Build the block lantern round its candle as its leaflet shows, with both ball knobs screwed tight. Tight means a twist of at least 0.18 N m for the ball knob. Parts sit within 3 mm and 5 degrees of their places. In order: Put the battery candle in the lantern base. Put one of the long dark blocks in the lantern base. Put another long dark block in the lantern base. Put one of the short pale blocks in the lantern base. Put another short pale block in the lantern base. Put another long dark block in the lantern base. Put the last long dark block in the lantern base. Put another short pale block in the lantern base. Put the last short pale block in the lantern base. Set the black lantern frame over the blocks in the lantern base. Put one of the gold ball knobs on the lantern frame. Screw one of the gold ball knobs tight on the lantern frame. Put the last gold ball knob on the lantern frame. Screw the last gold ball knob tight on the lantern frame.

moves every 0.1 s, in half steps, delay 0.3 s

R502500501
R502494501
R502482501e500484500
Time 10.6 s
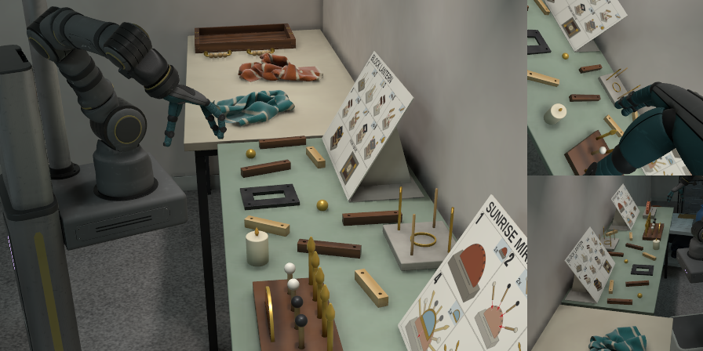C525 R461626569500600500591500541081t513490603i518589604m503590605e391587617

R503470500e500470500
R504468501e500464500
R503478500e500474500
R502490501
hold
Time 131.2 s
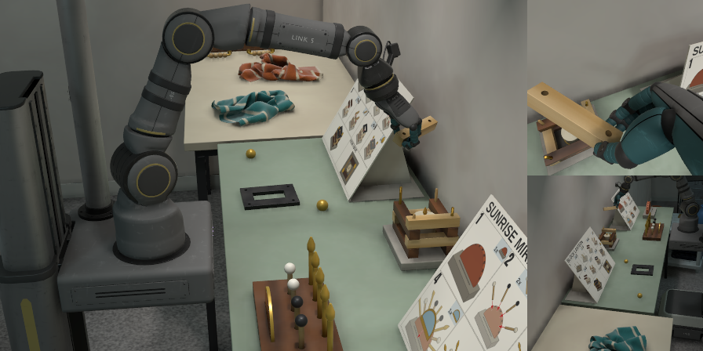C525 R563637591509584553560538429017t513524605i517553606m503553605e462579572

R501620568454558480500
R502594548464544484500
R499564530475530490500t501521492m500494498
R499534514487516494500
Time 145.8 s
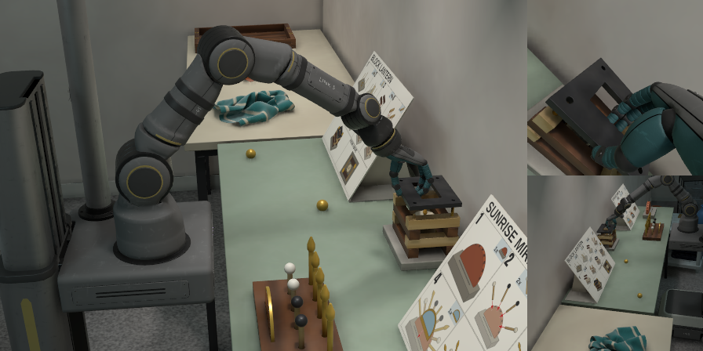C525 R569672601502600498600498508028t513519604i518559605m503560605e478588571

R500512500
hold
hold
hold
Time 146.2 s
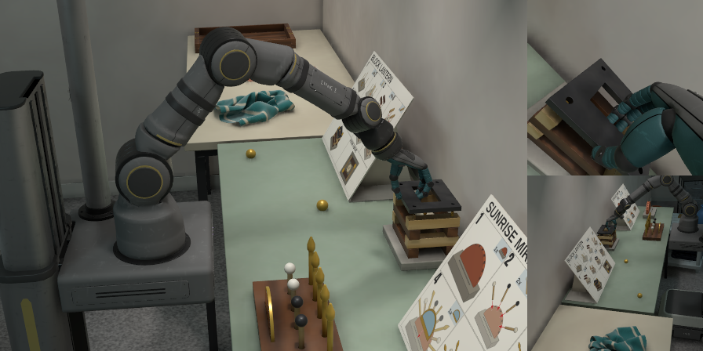C525 R569674601501600498600499508028t513519604i518559605m503560605e479589571

R500504497
R501510498503500500500
R501516498
R501516498t501515496i499492498m500494498
R500512497t500505499i500497499m500498499
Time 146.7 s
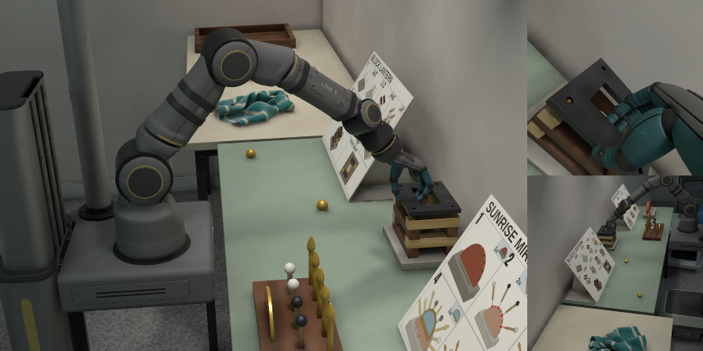C525 R569675601501600498600499508028t513519604i518559605m503560605e480589572

Rt500499500i500501500m500501500
Rt500499500m500501500
Rt500498500i500502500m500502500
R500500500t500498500i500502500m500502500
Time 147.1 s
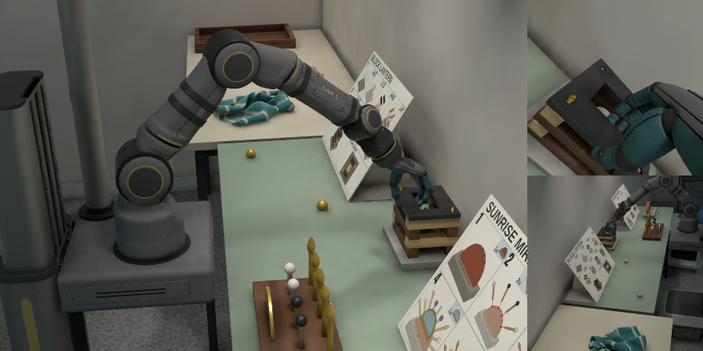C525 R569678601501600499600499508028t513519604i518560605m503560605e481590572

Rt500495500i500505500m500504500
Rt500496500i500503500
Ri500502500
Ri500501500
hold
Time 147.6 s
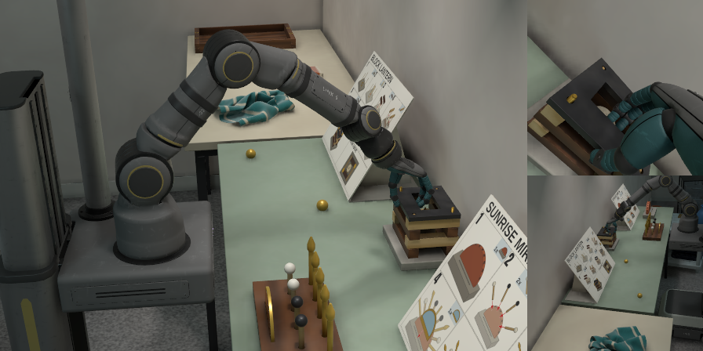C525 R569679601501600499600499508037t513514604i518564605m503564605e481590572

hold
R501486498
R497474500500498500500t500499500i500501500m501501500
R477462509500492500500
R451462522500484500500
R419474542500470500500
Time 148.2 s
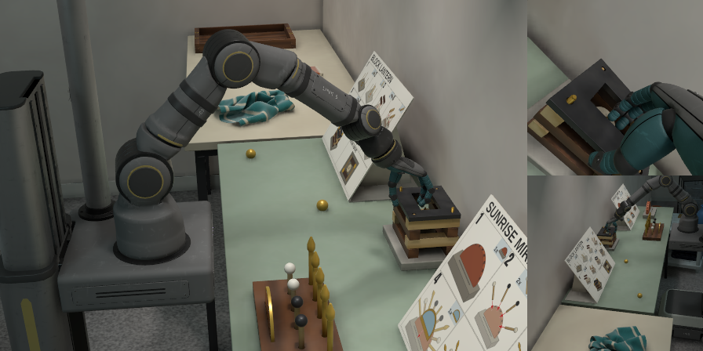C525 R569678601501600499600499508040t513513604i518566605m503566605e481590572

R392490559500460500500
R380504575499452502500
R376510585500450503500
R386514598500446503500
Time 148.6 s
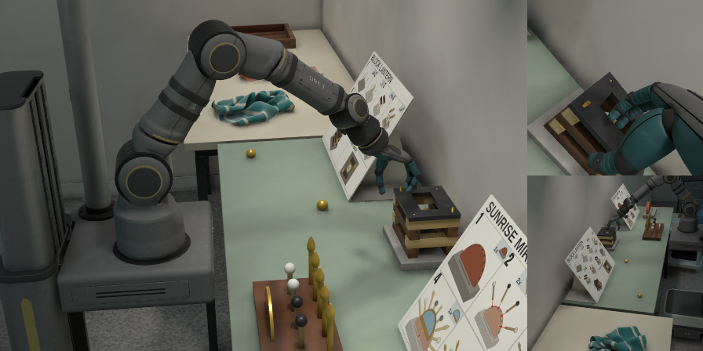C525 R562672605502600499599499517042t513512604i518567605m504566605e475585570

R397514610500444503500
R419514625500444503500
R441518635500446503500
R462536635502450501500
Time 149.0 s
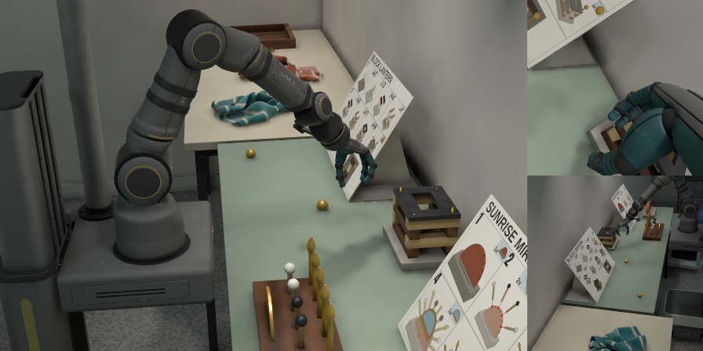C525 R542673618501600499590499544042t513512604i518567605m504566605e466580570

R475558625502454501500
R485580591502466501500
R491590555502480501500
R497578523
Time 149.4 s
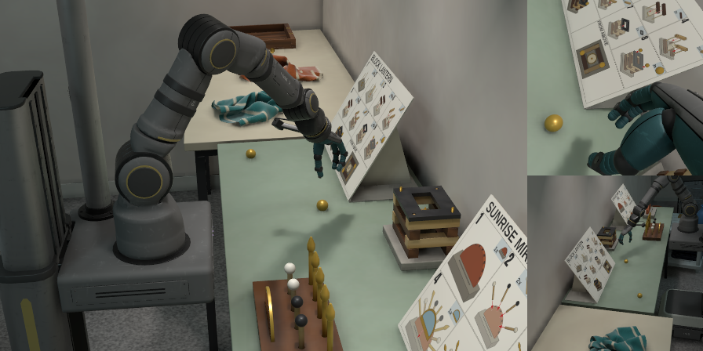C525 R529678643501600499568500573042t513512604i518567605m504566605e471583573

R498556506501496498500
R501530498
hold
hold
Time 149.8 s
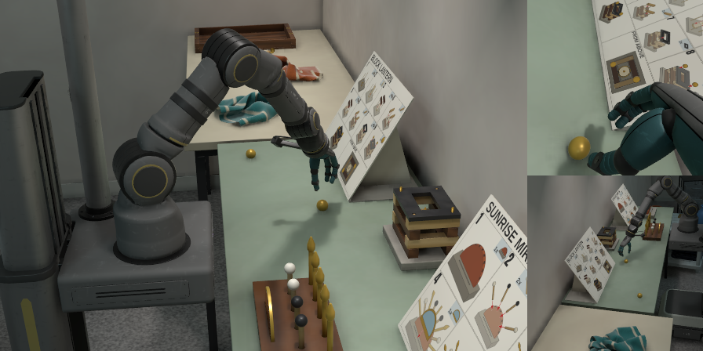C525 R528692653500600499559501581042t513512604i518567605m504566605e480592582

R501498498
hold
R501500498
R501510498
R500522497502500501500
R498538499
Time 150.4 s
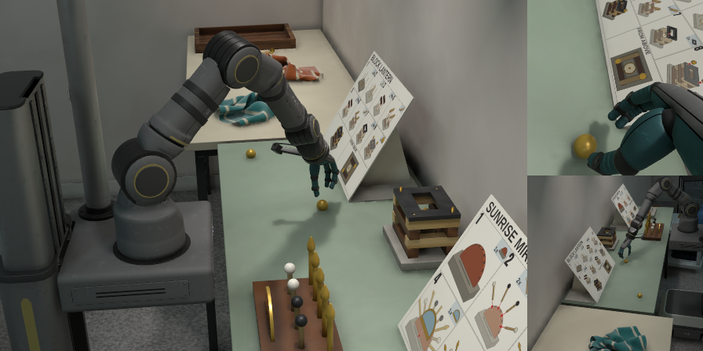C525 R528694653501600500558500581042t513512604i518567605m504566605e480594584

R498548499
R500548500
R501538498
R500522497
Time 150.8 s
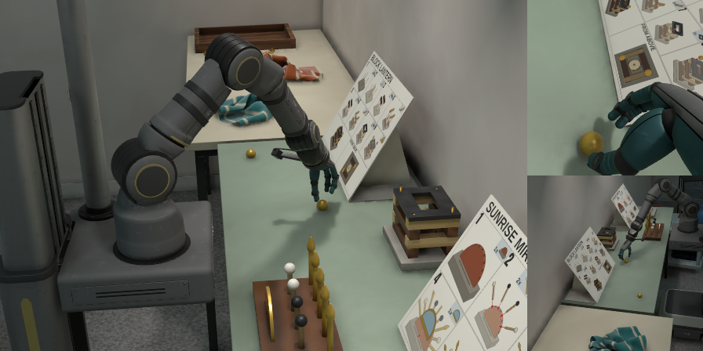C525 R528699653500600500558500581042t513512604i518567605m504566605e481595586

hold
hold
Rt500503500i500498500m500497500
Rt500509500i500492500m500492500
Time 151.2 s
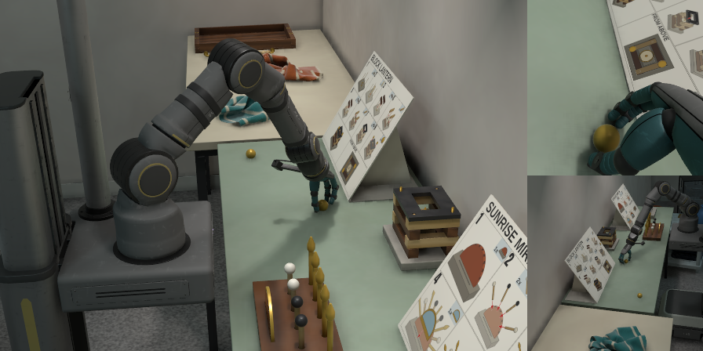C525 R528705653500600500558500581042t513512604i518567605m504566605e482599591

Rt500512500i500488500m500488500
Rt500511500i500489500m500489500
Rt500502500i500499500m500499500
Rt501509498i499496499m500499499
Rt502517495i499491497m500497498
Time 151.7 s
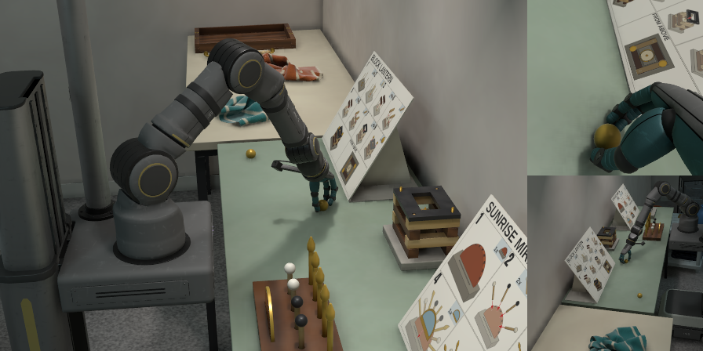C525 R528705653500600500558500581032t513517604i518562605m504561605e482599591

Rt502518494i499489496m500494497
R501498498t501519494i500486496m500492497
R501490498
R501478498
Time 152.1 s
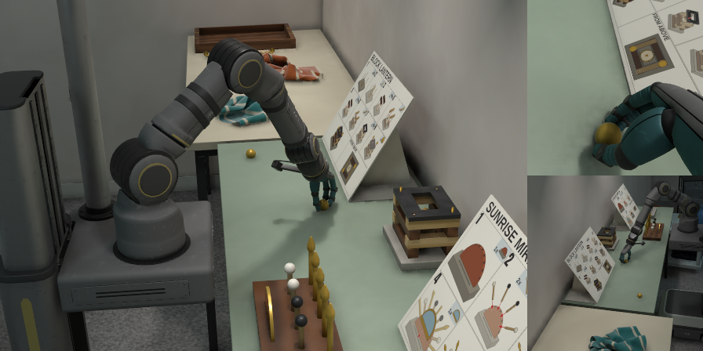C525 R528705653500600500558500581023t513522604i518558605m504557605e482599591

R501460498
R500448497
R501448498
R500460497
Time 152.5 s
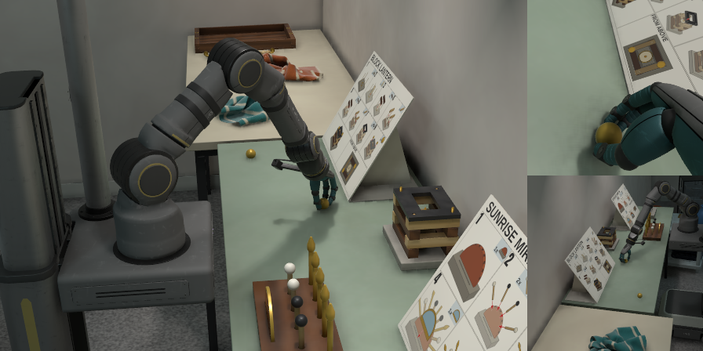C525 R528704653500600500558500581021t513523604i519556605m503557605e482598590

hold
R500490500
hold
hold
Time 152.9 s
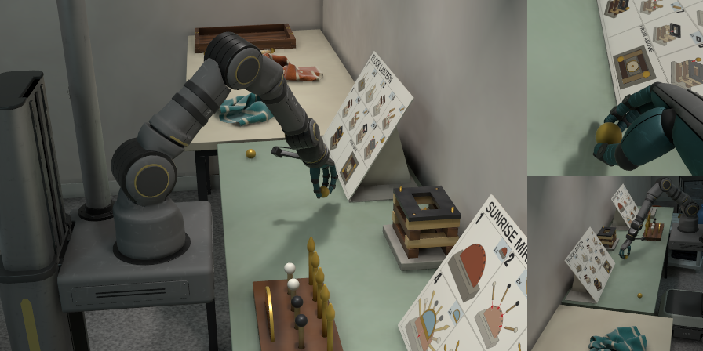C525 R528696653500600500558500581021t512523604i519556605m503557605e481595585

hold
R500488497
R500476497
R500450497
R501428498e498480452
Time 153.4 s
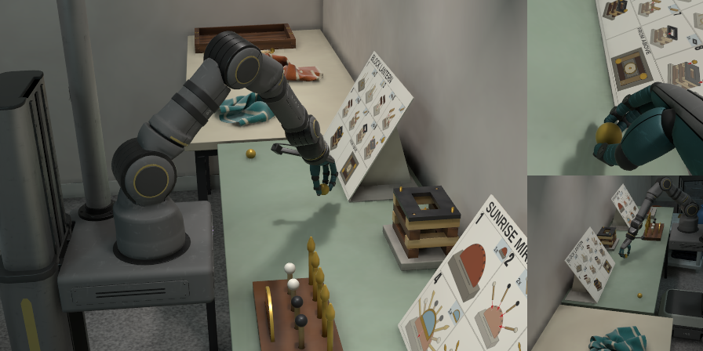C525 R528695653500600500558500581021t512523604i519556605m503557605e481594584

R501400498e491474441
R501382498
R501382498499500502500
R500398497
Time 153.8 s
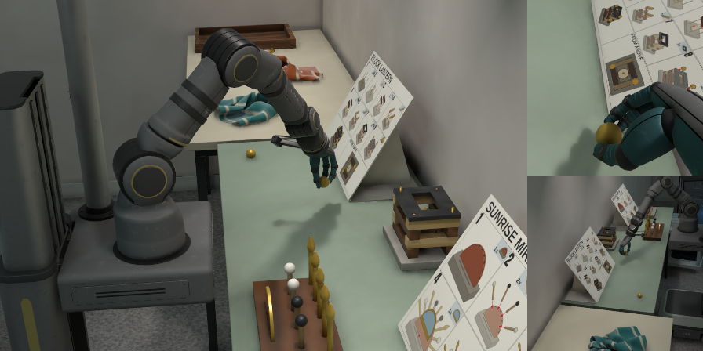C525 R528688653500600500558500581021t512523604i519556605m503557605e480592580

R501426498
R501450498
R500474500
hold
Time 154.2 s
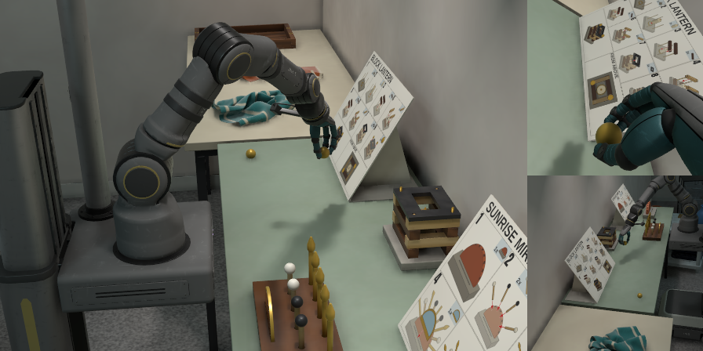C525 R528669653500600500559500581021t512523604i519556605m503557605e477587571

hold
R501498498
hold
B499500500
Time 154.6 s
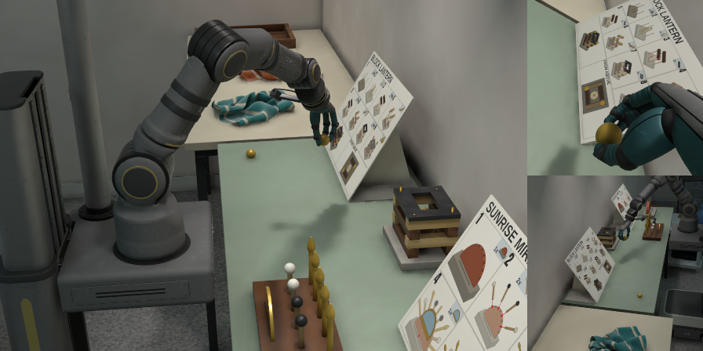C525 R528663653500600500559501581021t512523604i519556605m503557605e475586569

Rt503519494i498487496m501493498 B490500500
B476500500
B465500500
R493496496501500498500 B464500500
R500498497 B474500500
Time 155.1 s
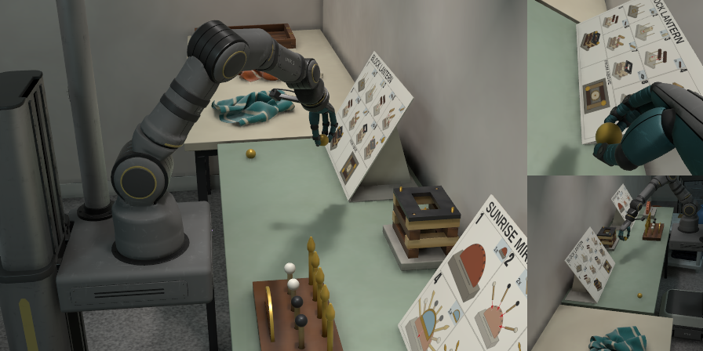C525 R527663653499600500559501581021t512523604i518556605m503557605e474586569

B489503500
B499513500
B502528501
B501543501
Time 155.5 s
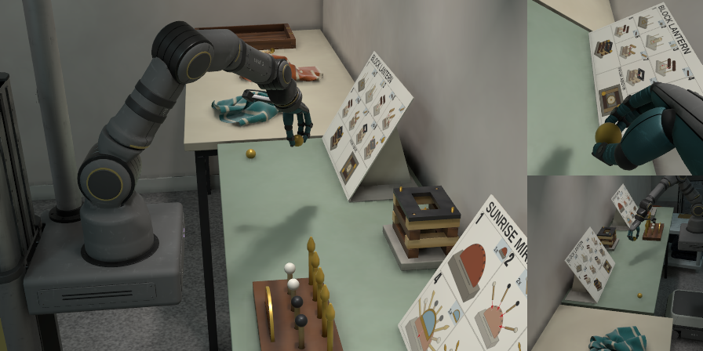C525 R512662652500600500559500581022t514522604i517556605m504556605e461586568

B500553501
B499559501
R500500500 B500559502
Rt500520493m500494498 B500553501
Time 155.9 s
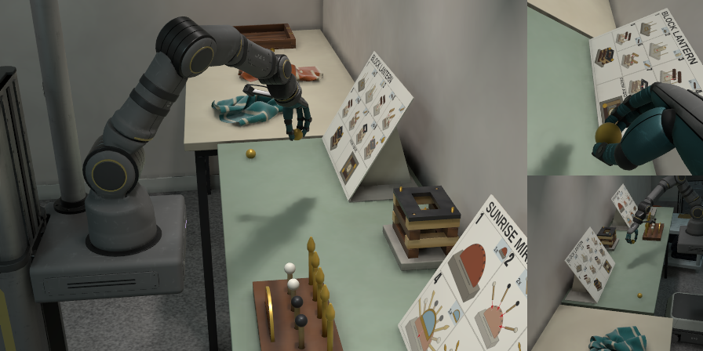C525 R513662662500600500558500581022t514522604i517556605m504556605e460586578

B500543501
B500529501
hold
B508502500
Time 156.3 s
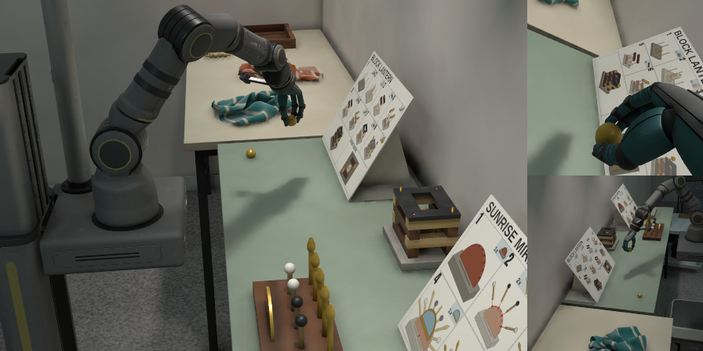C525 R510663689500600500558500581021t513522604i517556605m504556605e458586602

B523499499
B539500499
B551500500
B557500500
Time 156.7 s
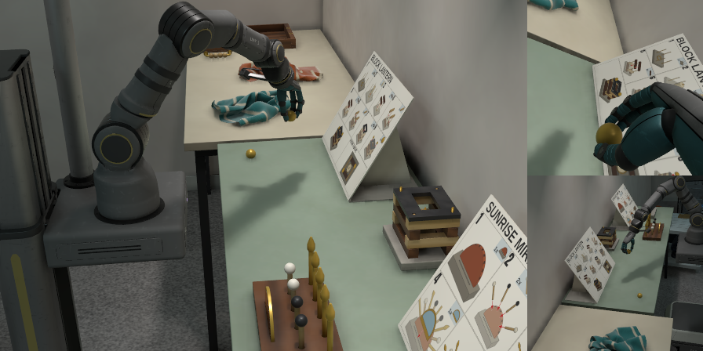C525 R510662694500600500558500581021t512523604i517556605m503557605e458585609

B559500500
B554500500
B545500500
B531500499
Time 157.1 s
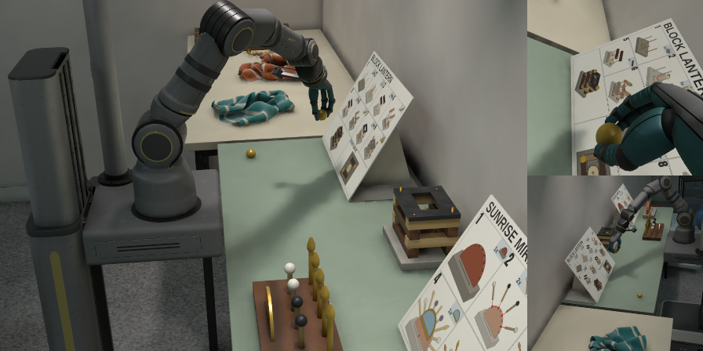C525 R529663695500600500558500581021t512523604i517556605m503557605e478586611

B515500499
hold
hold
hold
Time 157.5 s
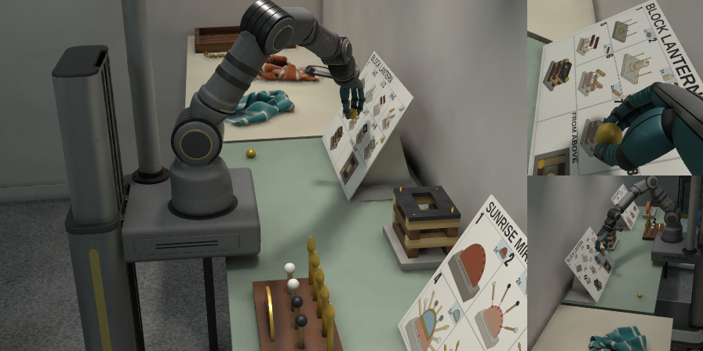C525 R550663697499600500558500581021t512523604i517556605m503557605e496586612

Rt503519494m500493498
hold
hold
R500496484497502500500
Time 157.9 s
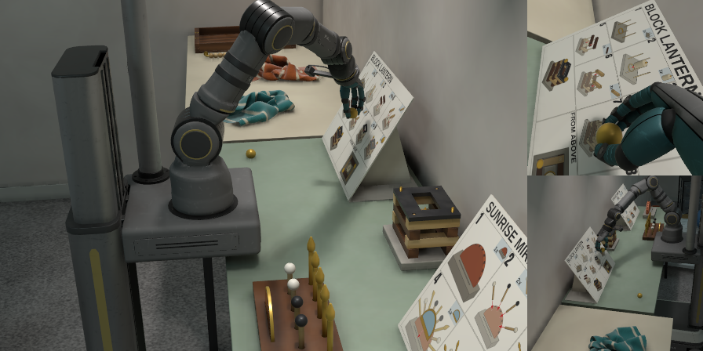C525 R549662697500600500558500581021t512523604i517556605m503557605e497586612

R498492467493504499500
R494486435486506499500
R492478406481508498500
R492474374476512498500
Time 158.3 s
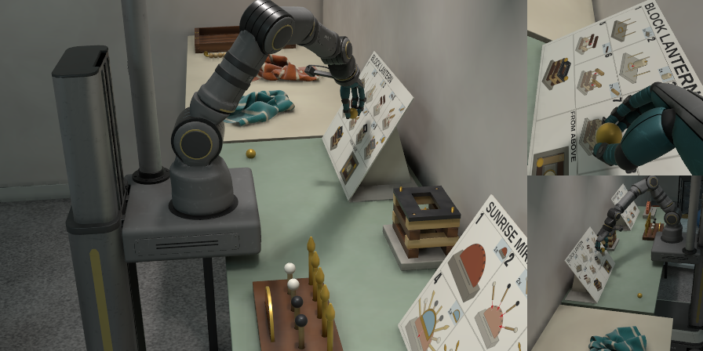C525 R549662696500600499559501581021t513523604i517556605m503556605e497585612

R491470356473516498500
R490468345471518497500
R491468340471518497500t500519494
R495472338475518495500
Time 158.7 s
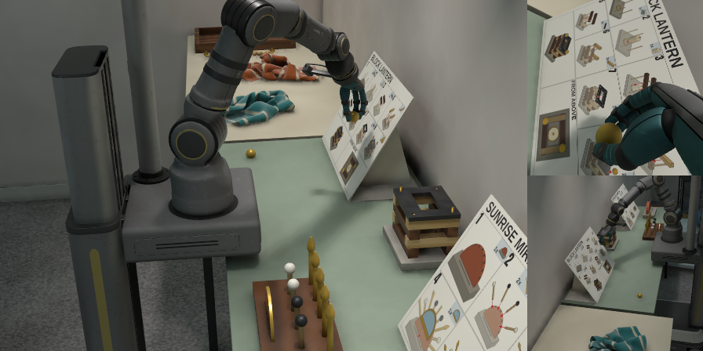C525 R548659682501600490562507578021t513522604i517556605m503556605e488580608

R504476340484516492500
R529484345500510487500
R556496352514500486500
R583516358520490491500
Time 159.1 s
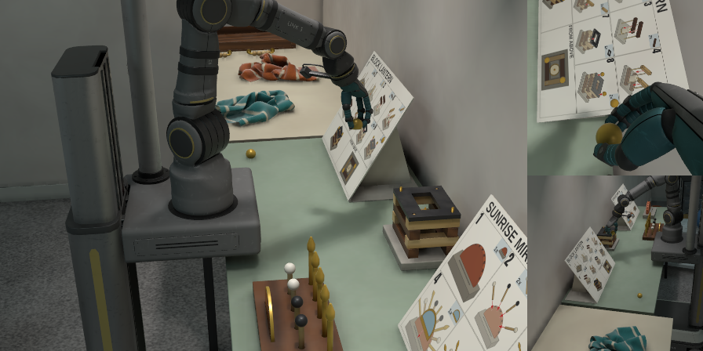C525 R547654655501597475570517569021t512523604i517556605m503556605e467574611

R596532364521482496500
R605540372517474501500
R609544377516470505500
R610548381516468508500
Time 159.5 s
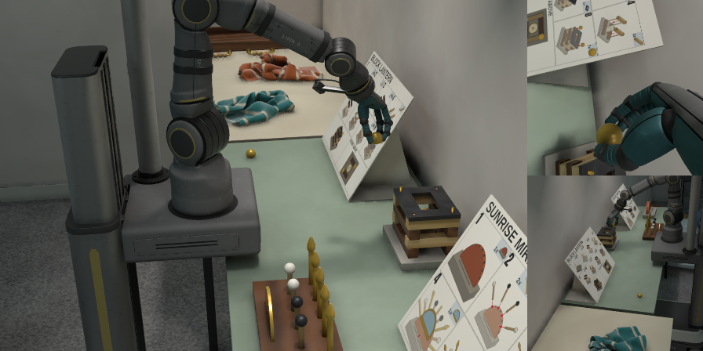C525 R557654627508598481572508569021t512523604i517556605m503557605e463574611

R608550384515468510500
R602548392512470510500
R589544404510474510500
R567534428506480508500
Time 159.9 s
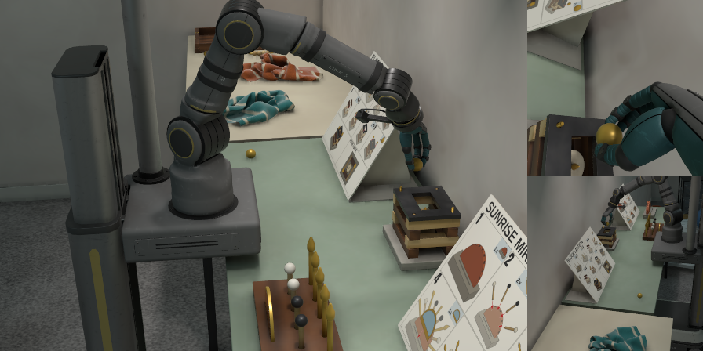C525 R575661607506600493558502581021t512523604i517556605m503557605e485580593

R544524453505486504500
R523512475502494501500
hold
R503500497500500500500
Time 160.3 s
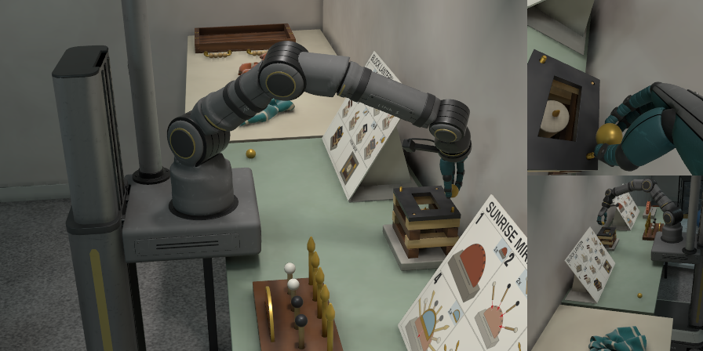C525 R589669591500600499545501589021t511523604i517556605m503557605e505599580

hold
R500498500
hold
R494504501
R487512500
R486518499
